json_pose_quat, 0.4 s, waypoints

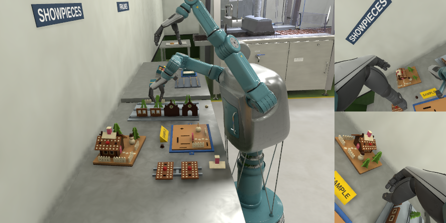R 554 -138 180, 1 1 -100, 100 -9 1, 14, tips 15 33 124, 21 61 126, 4 61 125. L 496 9 525, 6 0 -100, -100 0 -6, 96, tips 15 12 123, 21 -106 124, 4 -106 125. Base. Camera 747 1290 711, -16 -91 -39, -98 20 -6
{"right": {"position": [0.554, -0.138, 0.180], "rotation": [0.002, 0.738, 0.675, 0.006], "gripper": 0.014, "thumb": [0.015, 0.033, 0.124], "index": [0.021, 0.061, 0.126], "middle": [0.004, 0.061, 0.125]}, "left": {"position": [0.496, 0.009, 0.525], "rotation": [0.022, -0.707, 0.707, -0.021], "gripper": 0.096, "thumb": [0.015, 0.012, 0.123], "index": [0.021, -0.106, 0.124], "middle": [0.004, -0.106, 0.125]}, "base": [0.000, 0.000, 0.000]}

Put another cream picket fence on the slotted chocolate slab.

{"right": {"position": [0.529, -0.263, 0.165], "rotation": [0.000, 0.563, 0.826, 0.003]}}
